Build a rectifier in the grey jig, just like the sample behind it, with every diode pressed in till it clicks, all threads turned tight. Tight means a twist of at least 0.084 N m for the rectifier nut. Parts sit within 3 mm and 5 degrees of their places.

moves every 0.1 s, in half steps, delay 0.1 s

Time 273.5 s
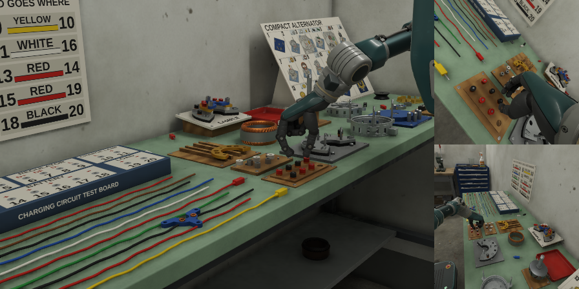C515 R543583531499600500407499536021t515528625i524565626m506565626r490540566l479539560e639514556

hold
R502510496
R502522496
R502526496
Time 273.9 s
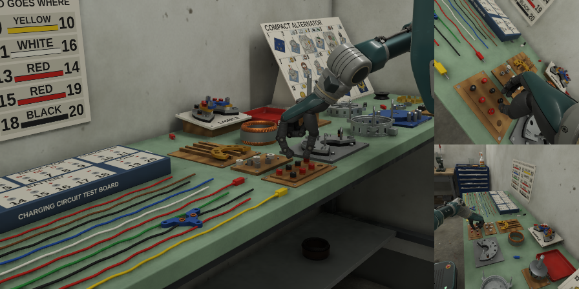C515 R543585531500600500407500536021t515528625i524565626m506565626r490540566l479539560e639516556

R500522496
R500514496
hold
hold
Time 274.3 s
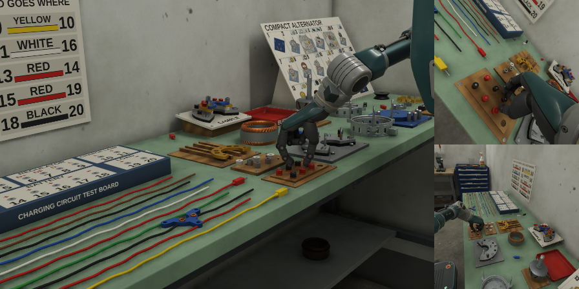C515 R543589531499600500407499536021t515528625i524565626m506565626r490540566l479539560e639517556

Rt500504500i500496500m500496500
Rt500506500i500494500m500494500
Rt500506500i500494500m500494500
Rt500506499i500494499m500493499
Rt500506500i500494500m500493500
